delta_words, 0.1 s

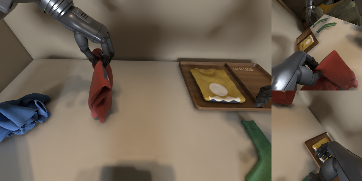R 382 268 161, 0 100 1, -43 0 91, 55, tips 15 12 124, 21 82 125, 4 82 125, -12 82 122, -28 84 109. L -104 211 289, 0 100 0, -100 0 2, 0, tips 17 -44 122, 21 -60 126, 4 -58 125, -13 -52 122, -28 -54 110. Base. Head 0 36. Camera 1212, 2 76 65, 100 -2 0

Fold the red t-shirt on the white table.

R open 1t500500500i500499500m500500500r500500500l500500500 L left 2 up 30 away 2 ccw 2 tipright 1 close 1t501482492i499516494m500507497r500500500l500499500 B500500500
